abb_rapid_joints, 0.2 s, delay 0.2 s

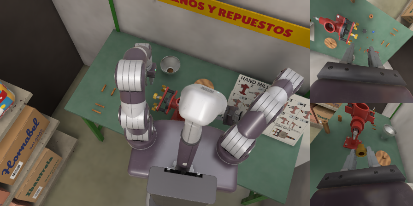R joints 33 60 27 117 -93 -58 123, 298 -120 165, 25 85 -47, 90 -3 43, 33. L joints 6 -5 16 127 0 42 -6, 315 214 383, -1 0 -100, 0 100 0, 42. Torso joints 816. Base. Camera -279 24 1515, 39 11 -91, 17 -98 -4
T_ROB_R: MoveAbsJ [33.4,60.3,26.9,117.5,-92.7,-57.8,122.6], vmax, fine, tool0;
T_ROB_R: g_MoveTo 32.9;
T_ROB_L: MoveAbsJ [5.7,-4.9,16.1,127.2,-0.2,42.0,-5.5], vmax, fine, tool0;
T_ROB_L: g_MoveTo 42.1;
Set_torso [816.1];
Set_base [0.0,0.0,0.0];

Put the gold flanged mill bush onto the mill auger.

T_ROB_R: MoveAbsJ [38.8,68.6,29.2,116.1,-94.3,-63.5,127.8], vmax, fine, tool0;
T_ROB_R: g_MoveTo 0.0;
T_ROB_L: MoveAbsJ [5.6,-4.8,16.2,127.2,-0.3,42.0,-5.3], vmax, fine, tool0;
Set_base [-0.1,-0.1,0.0];
